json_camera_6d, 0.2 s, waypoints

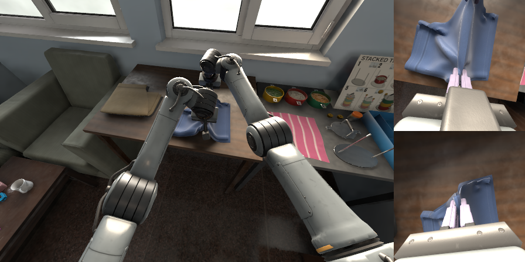R 65 -198 733, 5 31 95, 99 12 -9, 11. L 36 -46 624, 7 18 98, 99 12 -9, 8. Base. Head -18 54. Camera 1382, 0 -59 -81
{"right": {"position": [0.065, -0.198, 0.733], "rotation": [0.144, -0.943, 0.300, 0.988, 0.122, -0.093], "gripper": 0.011}, "left": {"position": [0.036, -0.046, 0.624], "rotation": [0.136, -0.976, 0.171, 0.988, 0.122, -0.090], "gripper": 0.008}, "base": [0.000, 0.000, 0.000], "head": [-0.313, 0.943]}

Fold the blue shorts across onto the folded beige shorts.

{"right": {"position": [0.065, -0.198, 0.733], "rotation": [0.145, -0.943, 0.299, 0.988, 0.123, -0.093], "gripper": 0.006}, "left": {"position": [0.036, -0.046, 0.624], "rotation": [0.136, -0.976, 0.168, 0.989, 0.122, -0.089], "gripper": 0.005}, "base": [0.000, 0.000, 0.000], "head": [-0.313, 0.943]}
